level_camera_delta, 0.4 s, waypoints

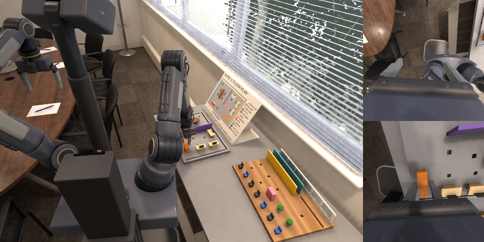R 6 895 931, 1 100 0, 95 -1 31, 34. L -559 444 805, 0 100 0, 100 0 8, 110. Base. Camera 958, -1 62 79, 100 2 0

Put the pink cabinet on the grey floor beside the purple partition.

R540450470 L500500499500500500500 B500499500
